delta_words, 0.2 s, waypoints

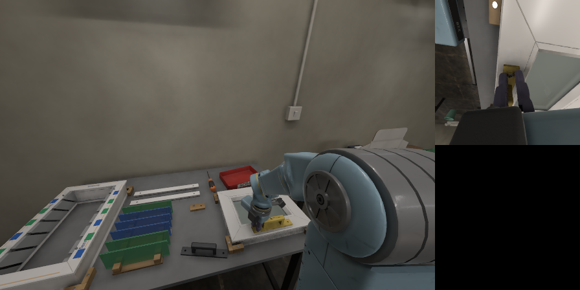R 149 494 375, 0 100 1, -56 -1 83, 12. Camera 557, 0 40 92, 100 0 0

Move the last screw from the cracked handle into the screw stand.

R left 2 near 2 cw 24 open 10
